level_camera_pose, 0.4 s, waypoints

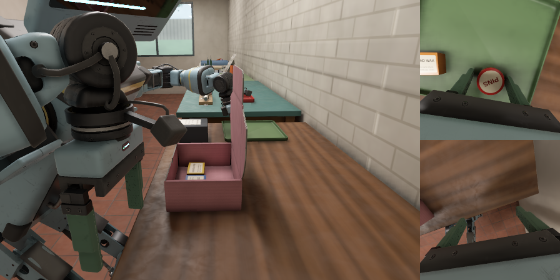R -119 212 296, 0 100 0, -14 0 -99, 110. L 119 337 1132, 30 95 1, 4 0 -100, 69. Base. Camera 358, 0 32 95, 100 1 0
R470553324500600500486500401110 L530584533530595501504500400069 B500500500

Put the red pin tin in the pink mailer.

L530584533530595501504500400063
